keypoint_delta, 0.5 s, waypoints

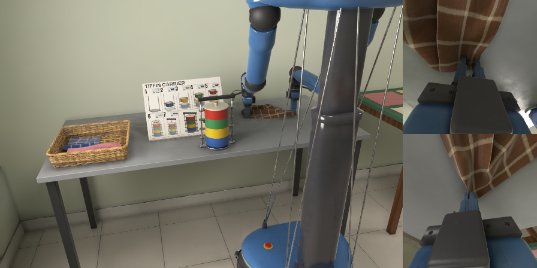R 509 677 1764, 0 100 1, 4 -1 100, 2. L 241 701 1775, 0 100 1, -3 1 -100, 19. Base. Camera 715, -2 42 91, 100 4 0

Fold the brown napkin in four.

R500500501500501504499501495 L500503505500501513499501490
